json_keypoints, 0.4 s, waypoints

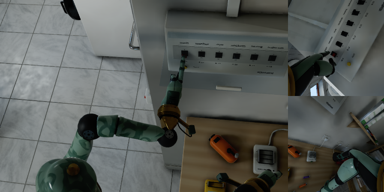R 501 -186 1247, 0 0 -100, 100 0 0, 81, tips 13 -10 103, 18 89 104, 3 90 105. L 508 203 1327, 45 71 -54, -52 -28 -81, 0, tips 22 -70 73, 23 -123 79, 5 -34 54. Camera 174 -275 2298, 21 44 -87, 80 -59 -11
{"right": {"points": [501.5, -185.6, 1367.3, 450.9, -185.7, 1247.5, 551.5, -185.7, 1247.2], "thumb": [12.6, -10.3, 103.3], "index": [17.8, 89.0, 104.3], "middle": [3.4, 89.6, 105.3]}, "left": {"points": [454.5, 117.1, 1392.1, 503.1, 199.7, 1319.1, 513.5, 205.4, 1335.3], "thumb": [22.2, -70.1, 73.4], "index": [22.9, -122.7, 78.9], "middle": [4.7, -33.8, 53.8]}}

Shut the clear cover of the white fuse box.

{"right": {"points": [499.6, -187.3, 1367.7, 449.2, -187.4, 1247.8, 549.8, -187.4, 1247.7]}, "left": {"points": [440.8, 102.6, 1397.4, 489.3, 185.2, 1324.5, 499.7, 190.9, 1340.6], "thumb": [22.0, -70.4, 72.8], "index": [22.9, -120.8, 80.9], "middle": [4.8, -33.8, 53.7]}}
